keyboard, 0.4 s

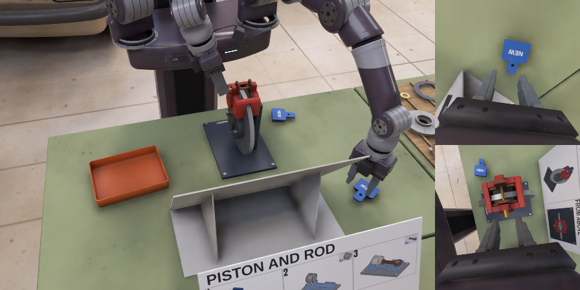R 19 565 766, 33 94 9, 26 0 -97, 34. L 395 753 593, 0 100 0, 71 0 -70, 46. Base. Camera 1619, 1 72 70, 100 -2 0

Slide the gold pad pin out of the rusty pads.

R> d9 f18 w3
